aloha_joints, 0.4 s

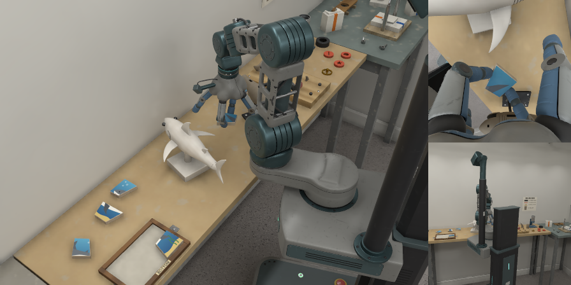R joints 3 45 -10 135 0 55 47, 388 -192 127, 0 0 -100, -9 -100 0, 41, tips 0 -30 157, 105 0 153, 0 29 157, -106 0 152. Torso joints 586. Base. Camera 126 918 1058, 20 -71 -67, -97 -26 -1
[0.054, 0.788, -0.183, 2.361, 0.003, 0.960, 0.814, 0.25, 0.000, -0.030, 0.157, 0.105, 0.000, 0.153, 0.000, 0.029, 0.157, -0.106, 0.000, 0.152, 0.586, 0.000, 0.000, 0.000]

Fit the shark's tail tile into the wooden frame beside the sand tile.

[-0.130, 0.756, -0.306, 2.161, -0.008, 1.286, 1.113, 0.16, 0.000, -0.021, 0.154, 0.099, 0.000, 0.155, 0.000, 0.014, 0.151, -0.103, 0.000, 0.154, 0.586, 0.000, 0.000, 0.000]
